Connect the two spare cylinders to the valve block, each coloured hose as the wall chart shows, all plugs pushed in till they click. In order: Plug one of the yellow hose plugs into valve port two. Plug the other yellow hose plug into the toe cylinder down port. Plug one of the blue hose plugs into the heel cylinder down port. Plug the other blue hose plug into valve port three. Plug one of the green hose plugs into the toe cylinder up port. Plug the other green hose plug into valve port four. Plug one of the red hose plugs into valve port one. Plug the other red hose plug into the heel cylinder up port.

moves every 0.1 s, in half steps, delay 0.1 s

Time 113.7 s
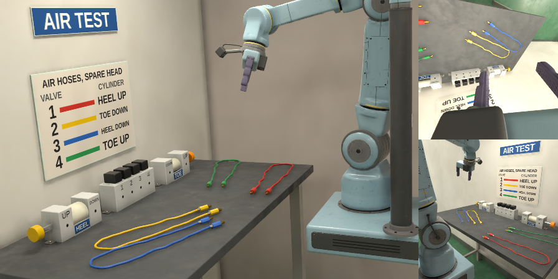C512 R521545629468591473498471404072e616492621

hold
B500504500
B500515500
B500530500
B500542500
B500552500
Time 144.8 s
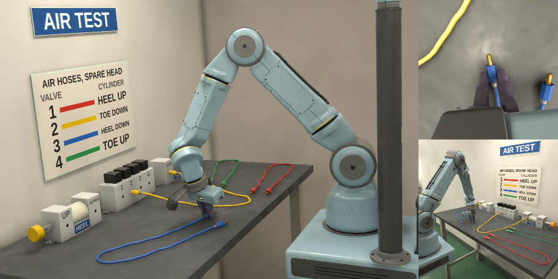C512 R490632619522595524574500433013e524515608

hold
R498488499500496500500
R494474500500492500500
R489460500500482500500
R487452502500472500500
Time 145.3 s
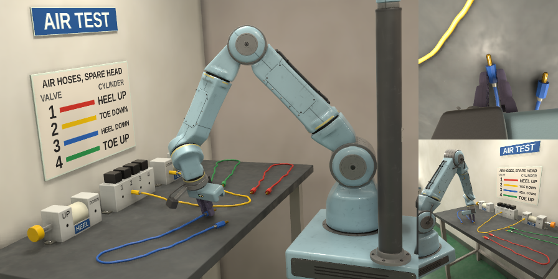C512 R489628619520595525577500436013e527512607

R483448500502466501500
R478448501501464503500e534476500
R470450500501462503500
R465456498501462503500
R457462495502462501500
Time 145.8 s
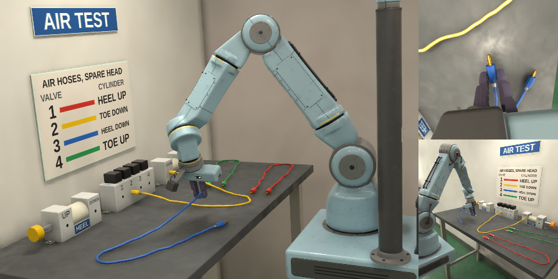C512 R483614619509595531594502465013e535507606

R452468497500464500500
R446478497499462502500
R443486494501462503500
R441492493501462503500
R441496493499462502500
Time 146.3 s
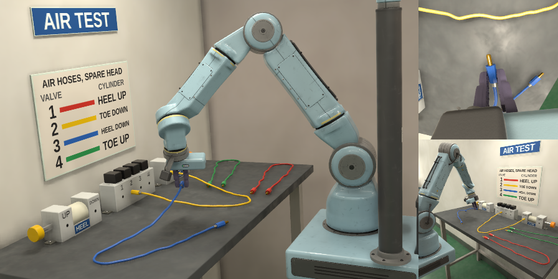C512 R471608618498595533600503497013e534507607

R441500493499462502500
R441502493499462502500
R439500493499462504500
R441500493499462504500
R443500494499462502500e477524523
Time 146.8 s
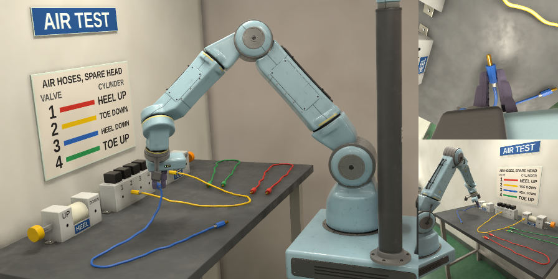C512 R453607616484595528593505535013e527513610

R441502493499462502500
R440502495499462502500
R443502494499464502500
R443504494499464502500
R442506496497462503500
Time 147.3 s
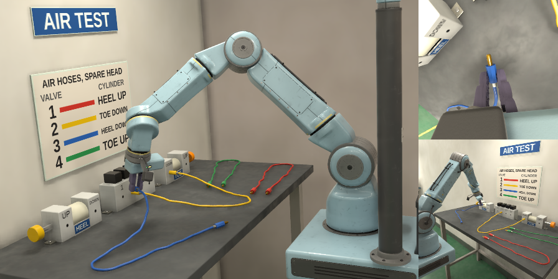C512 R437608614474594521575506566013e519521616

R443508498497462503500
R447510500499466502500
R455510501499470502500
R465510502497476501500
R476506502497484501500
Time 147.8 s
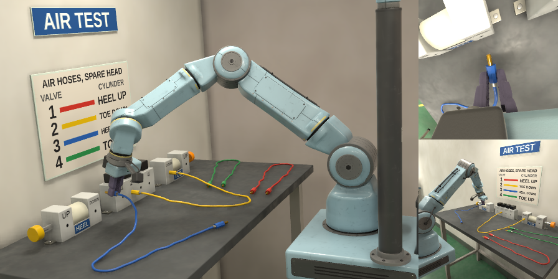C512 R423610614468594510551508586013e513531622

R485504499500490500500
R494500500
hold
hold
hold
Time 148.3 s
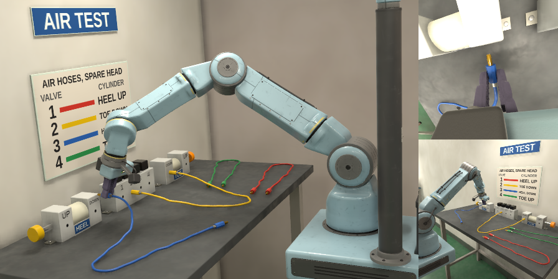C512 R420611614467594507545509589013e511533623

hold
R500512500
R498526499
R498540499
R498546499e486524510
R496540501
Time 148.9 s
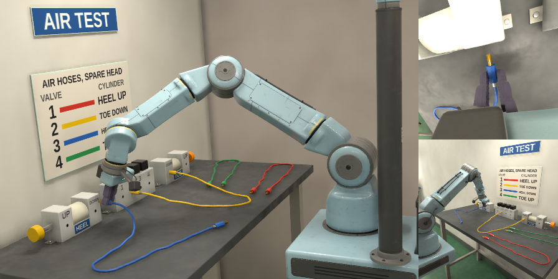C512 R420619614468594507545508589013e509536624

R493532502
R493516502
R492508504
R492502505
R490500503
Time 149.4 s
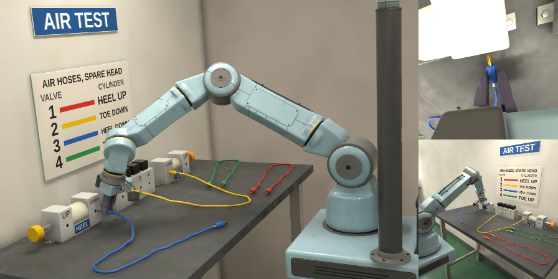C512 R418623615468594507545509589013e507540625

R490500503
R492500504
R492500505
R492500504
R495500502
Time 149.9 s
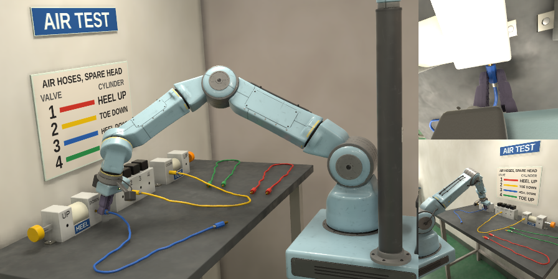C512 R416623616468594507545509589013e506542625

hold
hold
R492500505
R486500508
R481500510
R482500508
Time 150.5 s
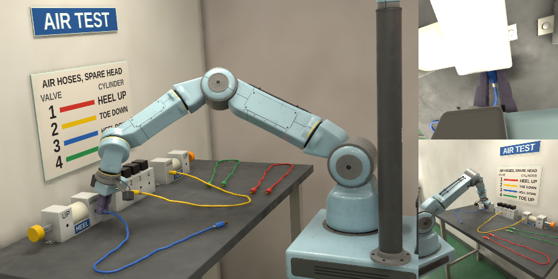C512 R414623617468595507546509589013e504544624

R479502511
R479502511
R484500509
R485500507
hold
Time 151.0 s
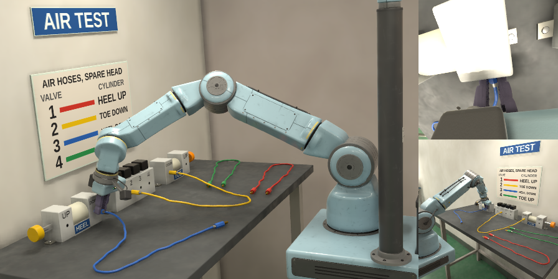C512 R413623617470595507546508588013e503545624

hold
R490500505
R497500503
R500500500
R503500499
R505500498
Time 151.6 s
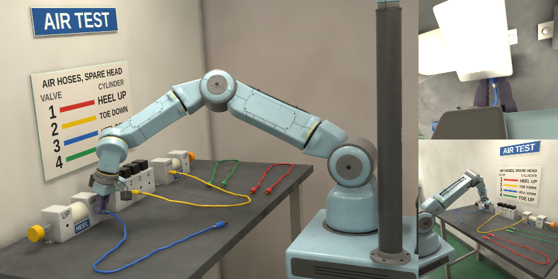C512 R413624617468594507545509589013e504544624

hold
hold
R503500499499500497514
R501500498
R496498499500500500500
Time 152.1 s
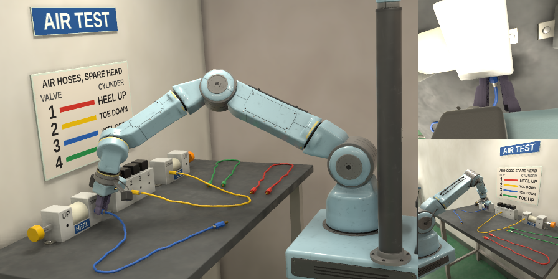C512 R413624617468594507545509589026e504544624

R495498496
R499500496
hold
R500500500
hold
R500498500
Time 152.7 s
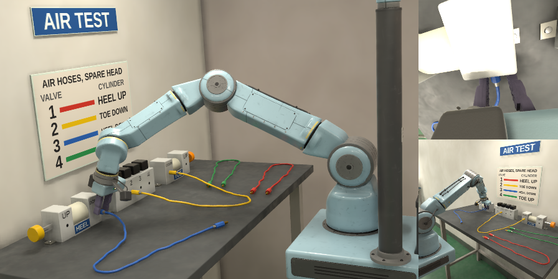C512 R413623616468594507545509589027e504544624

R504484499
R508470496500502500500
R517460494500514500500
R524458492501526498500
R535460492503534499500
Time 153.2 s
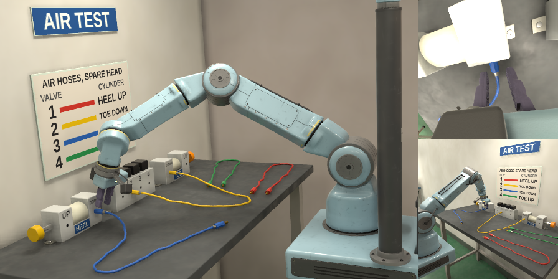C512 R416615615469594510554508584027e507537621

R544470490503538499500
R551482489501538498500
R553492488501538498500e523464477
R555498490501540498500
R555498488501538498500
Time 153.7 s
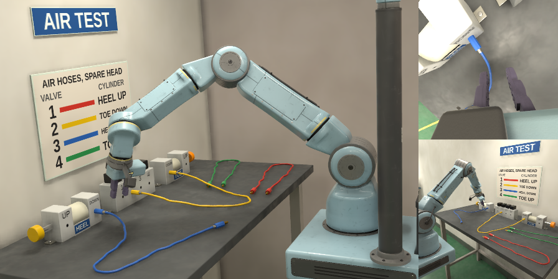C512 R430611612475595522580507560027e514526614

R556500486501538498500
R555500488501538498500
R555500490501538498500
R555500488501538498500
R556500486501538496500
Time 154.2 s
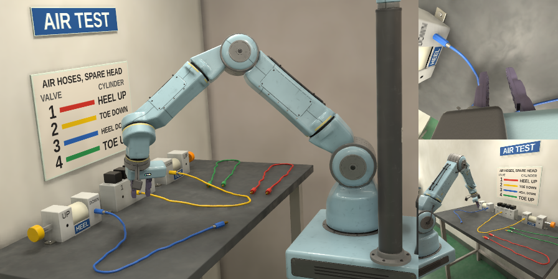C512 R444611609485595529595506531027e519520607

R556500486501538496500
R556500486501540498500
R555500488499538497500
R555500488499538497500e517484494
R556500486501538498500e517484494
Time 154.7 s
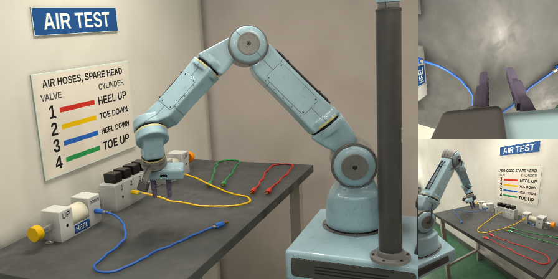C512 R460611605499595532600504491027e525513601

R556500486501538498500
R556500486499538497500
R556502486499538497500
R557504485499538497500
R555508484499538497500
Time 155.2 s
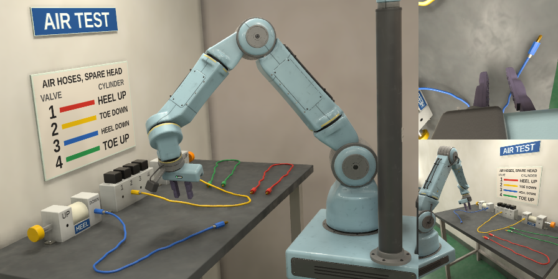C512 R476611601512595530590502456027e530509599

R554512486498538499500
R552516487498538499500
R552520487499538497500
R545522489499534497500
R536520490498530499500
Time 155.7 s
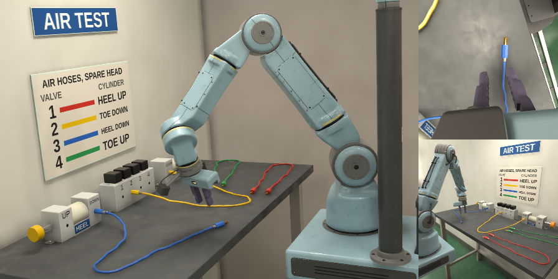C512 R489616598523595523570501428027e532508597

R526516493498522499500
R515510495500512500500
hold
R503500499
hold
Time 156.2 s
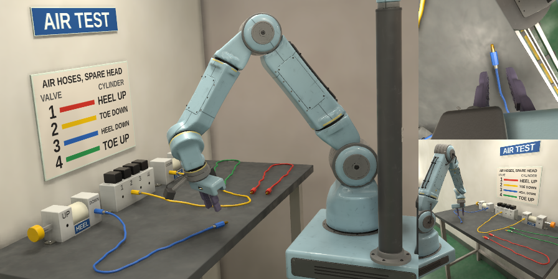C512 R493618597525595520561501421027e532508597

hold
R503512503
R507524505
R510538508e479516511
R512544509
R508544507
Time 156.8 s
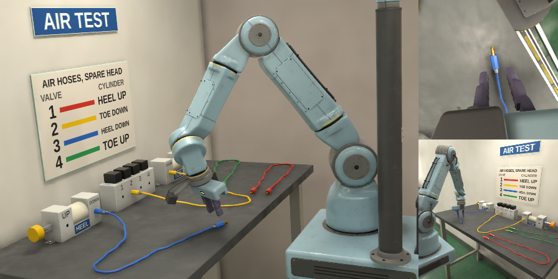C512 R495624598525595520561501421027e528510599

R504534501
R502524501
R500516500500500500473
R501506498
R502502494
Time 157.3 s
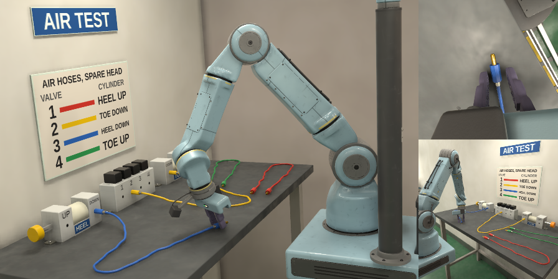C512 R496632598525595520561500421025e524513598

R503500497
hold
hold
R499488504500498500500
R495474507500494500500
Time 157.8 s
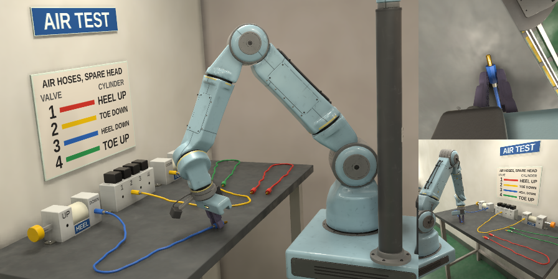C512 R496632598525595520561500421013e524513598

R492458510500482500500
R490448511500470500500
R488442517501464498500
R485442522501462498500
R481446529500462500500
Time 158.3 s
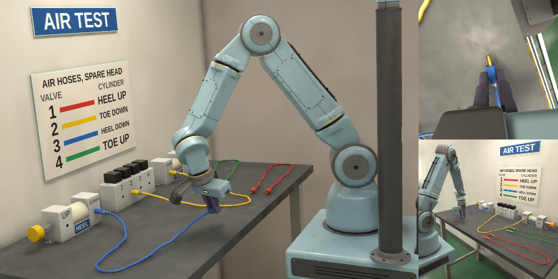C512 R494620601521595524576500434013e532507598

R477452534500462500500
R470460540500462500500
R466470545500462500500
R464480551500462500500
R464488551500462500500
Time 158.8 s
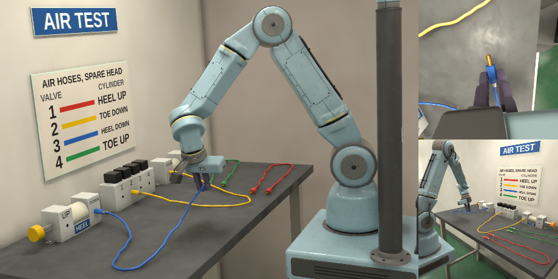C512 R486608612510595530595500469013e540503603

R462496552502460501500
R461500554502460501500e492510533
R464502553500462500500
R463502555500462500500
R462500552500462500500
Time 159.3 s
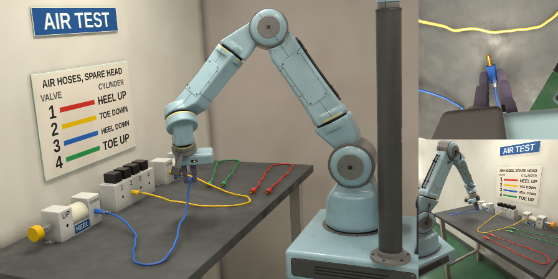C512 R476607627499595532600500506013e538506611

R462500552500462500500
R462502552500462500500
R463502550502462501500
R462502552502462501500
R464500553500462500500
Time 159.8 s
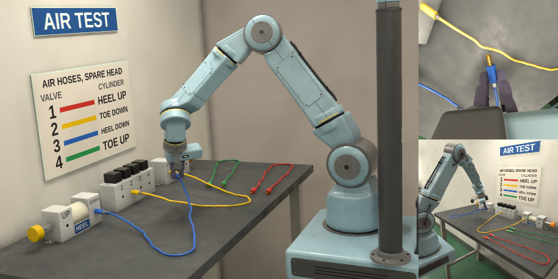C512 R466607641488595530591499541013e536509621

R464502551499462502500
R462504552499460502500
R462506552500462500500
R461506550500462500500
R462508546500462500500
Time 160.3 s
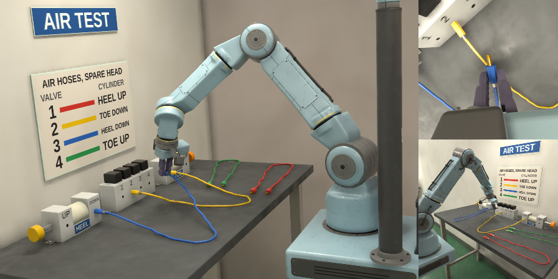C512 R456608655478595523571499570013e534517634

R465510545500464500500e496540558
R469510540500468500500
R474508531499474502500
R480506518499484502500
R490506511500490500500
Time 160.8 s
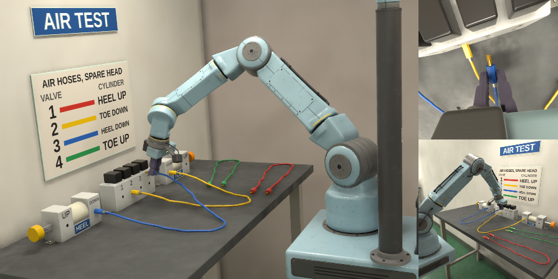C512 R447611665472595516548500588013e533525646

R496502505
hold
hold
hold
R500512500
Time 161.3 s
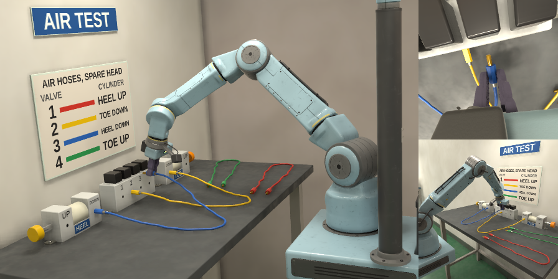C512 R446611666472595515545500589013e533526647

R500526500
R499542502
R497548501
R497542503
R494528504
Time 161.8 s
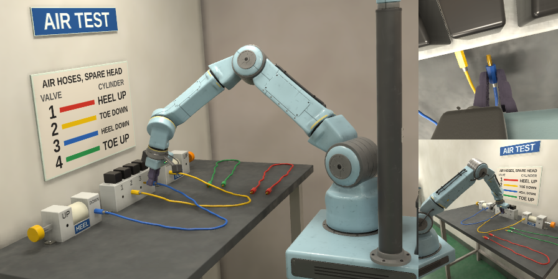C512 R446620666472595515545500589013e530530648

R494518504
R492510505
R492502505
R490500503
R490500503
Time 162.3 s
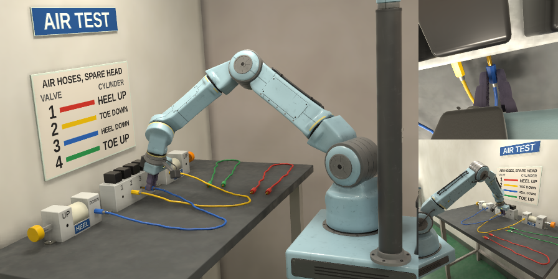C512 R444624668472595515545500589013e527533649

R492500505
R492500505
R492500504
hold
hold
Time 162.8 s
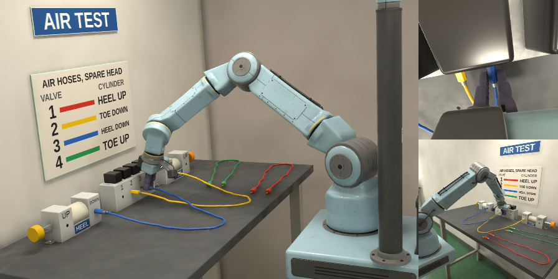C512 R442624669472595515546500589013e526535649

hold
R490500505
R485500507
R482500508
R482500508
R479500510
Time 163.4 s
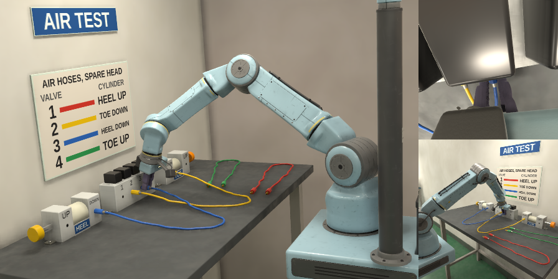C512 R440623669473595514546500589013e525537649

R479502511
R485500507
hold
hold
R490500505
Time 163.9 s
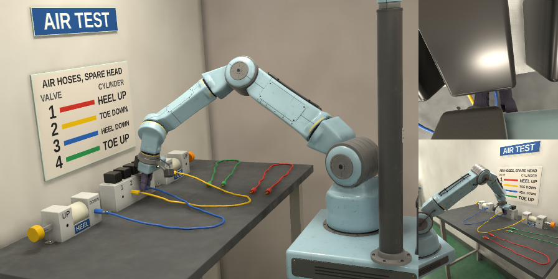C512 R440624670473595514546500589013e524538650

R496500501
R500500500
R503500497
hold
hold
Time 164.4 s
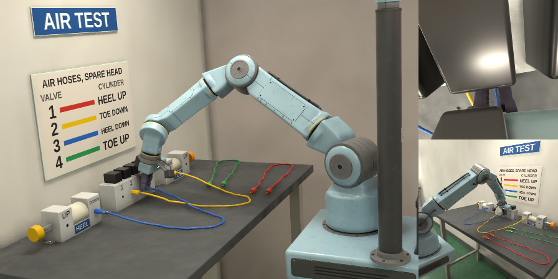C512 R440624670471595515545500589013e525536649

R501500498500500500514
hold
R499500497
R498500495
R498500495
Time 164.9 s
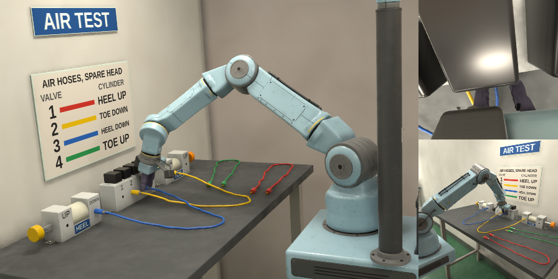C512 R439624669471595515545500589027e524536649

hold
hold
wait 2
R503484499
R510468497500498500500e518482502
R518456498500486500500
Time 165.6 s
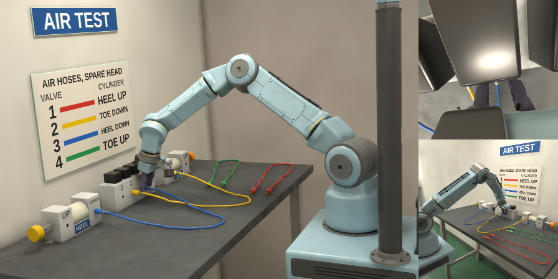C512 R440621669471595515545500589027e525536649

R525454501500474500500
R533460508500466500500
R541472515500462500500
R547484523500460500500
R551492525499460502500
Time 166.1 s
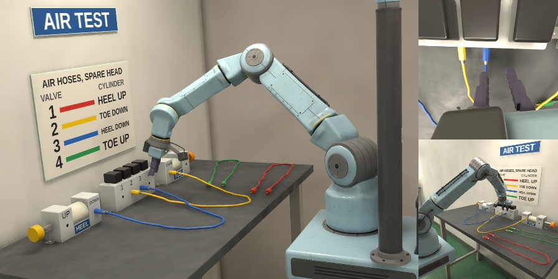C512 R450611672468595506515499599027e539529656

R551498525497462501500
R550500527498462499500
R550500527500462500500
R549498529500462500500
R552500527500460500500e554522543
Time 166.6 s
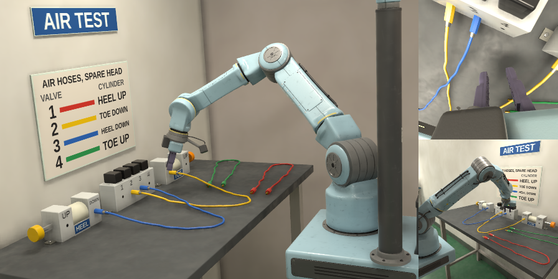C512 R462611678467594495483499599027e551531665

R550500527500462500500e551522540
R552500527498462499500e546520532
R552500527498462499500
R550500527499462502500
R550498527499462502500
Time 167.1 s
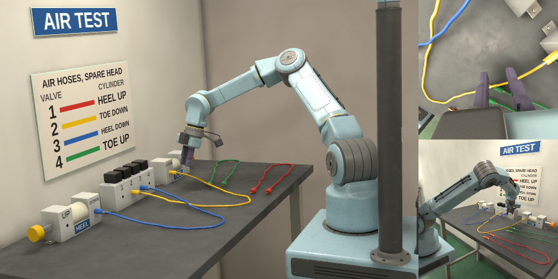C512 R476611685471594483449500586027e564536674

R551500529498460499500
R552500527498462499500
R552502527500462500500
R552502527500462500500
R550506527500462500500
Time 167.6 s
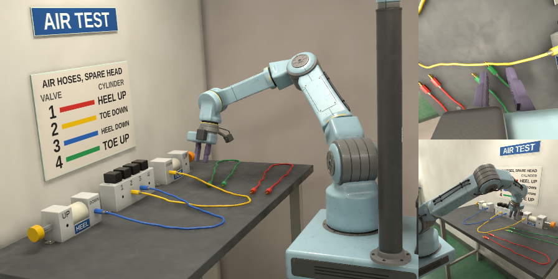C512 R491611693480594473420500559027e575541680

R554510528498460499500
R550516527498462499500
R547522528500462500500e516524514
R542524524500464500500e514524514
R536522519500470500500
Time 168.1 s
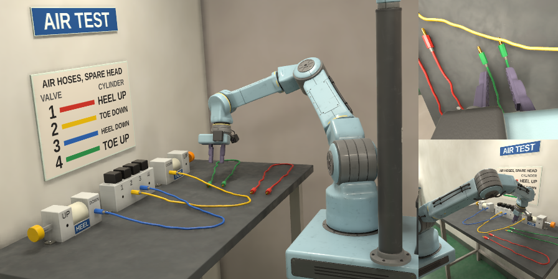C512 R504615700489594467405500531027e579545682

R525516513500478500500
R516510508500488500500
R505506504501494498500
R502502501
hold
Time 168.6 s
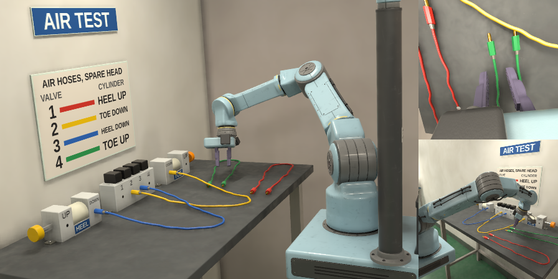C512 R508618702495594466401500516027e580547684

hold
hold
hold
R498508493
R497516484
R497524473
